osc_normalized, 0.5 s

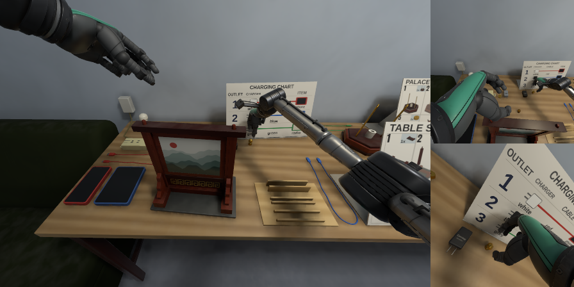R 739 -170 881, 1 0 -100, 100 0 1, 45, tips 15 17 125, 24 77 126, 6 77 125, -10 41 66, -22 39 59. L 504 139 1183, 16 -62 -76, -97 -25 0, 38, tips 15 -20 125, 24 -73 126, 6 -73 125, -10 -40 66, -21 -39 60. Base. Head 0 30. Camera 161 0 1275, 77 0 -63, 0 -100 0

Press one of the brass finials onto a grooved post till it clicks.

[-0.015, 0.008, -0.099, 0.000, 0.000, 0.000, 0.31, -0.001, 0.048, 0.000, 0.000, -0.038, 0.000, 0.000, -0.031, 0.000, 0.000, 0.000, 0.000, 0.000, 0.000, 0.000, 0.000, 0.000, 0.000, 0.000, 0.000, 0.000, 0.20, 0.000, 0.000, 0.000, 0.000, 0.000, 0.000, 0.000, 0.000, 0.000, 0.000, 0.000, 0.000, 0.000, 0.000, 0.000, 0.000, 0.000, 0.000, 0.000, 0.000]
